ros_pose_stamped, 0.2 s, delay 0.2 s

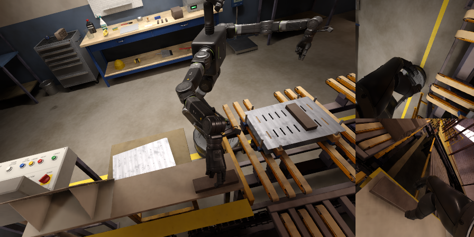R 289 -866 336, -21 -14 -97, 57 -82 0, 74, tips 14 2 125, 24 91 126, 6 91 126, -10 40 66, -21 39 60. L 594 210 304, -8 -65 -75, 9 -76 65, 28, tips 15 -25 124, 24 -68 125, 6 -69 125, -10 -40 66, -22 -39 59. Base. Camera 422 -1204 1065, -42 57 -70, 89 42 -18
right_pose: {position: {x: 0.2893, y: -0.8663, z: 0.3362}, orientation: {x: 0.946, y: 0.296, z: -0.125, w: 0.037}}
right_gripper: {position: 0.0737}
right_thumb: {thumb_x: 0.0145, thumb_y: 0.0023, thumb_z: 0.1246}
right_index: {index_x: 0.0236, index_y: 0.0909, index_z: 0.1255}
right_middle: {middle_x: 0.0062, middle_y: 0.0912, middle_z: 0.1257}
right_ring: {ring_x: -0.0101, ring_y: 0.0401, ring_z: 0.0659}
right_little: {little_x: -0.0211, little_y: 0.0390, little_z: 0.0596}
left_pose: {position: {x: 0.5944, y: 0.2101, z: 0.3038}, orientation: {x: 0.936, y: 0.030, z: -0.052, w: 0.348}}
left_gripper: {position: 0.0280}
left_thumb: {thumb_x: 0.0154, thumb_y: -0.0254, thumb_z: 0.1242}
left_index: {index_x: 0.0237, index_y: -0.0682, index_z: 0.1253}
left_middle: {middle_x: 0.0059, middle_y: -0.0687, middle_z: 0.1251}
left_ring: {ring_x: -0.0101, ring_y: -0.0405, ring_z: 0.0664}
left_little: {little_x: -0.0216, little_y: -0.0388, little_z: 0.0595}
base: {forward: 0.0000, left: 0.0000, turn_left: 0.000}

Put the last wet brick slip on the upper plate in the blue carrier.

right_pose: {position: {x: 0.2885, y: -0.8664, z: 0.3203}, orientation: {x: 0.946, y: 0.298, z: -0.125, w: 0.037}}
right_thumb: {thumb_x: 0.0146, thumb_y: 0.0021, thumb_z: 0.1246}
right_index: {index_x: 0.0236, index_y: 0.0911, index_z: 0.1255}
right_middle: {middle_x: 0.0061, middle_y: 0.0913, middle_z: 0.1257}
right_ring: {ring_x: -0.0101, ring_y: 0.0401, ring_z: 0.0656}
right_little: {little_x: -0.0211, little_y: 0.0390, little_z: 0.0591}
left_pose: {position: {x: 0.5944, y: 0.2101, z: 0.3040}, orientation: {x: 0.935, y: 0.030, z: -0.052, w: 0.348}}
left_thumb: {thumb_x: 0.0153, thumb_y: -0.0257, thumb_z: 0.1247}
left_index: {index_x: 0.0237, index_y: -0.0681, index_z: 0.1253}
left_middle: {middle_x: 0.0059, middle_y: -0.0685, middle_z: 0.1250}
left_ring: {ring_x: -0.0101, ring_y: -0.0406, ring_z: 0.0665}
left_little: {little_x: -0.0213, little_y: -0.0387, little_z: 0.0594}
base: {forward: -0.0001, left: -0.0002, turn_left: 0.000}
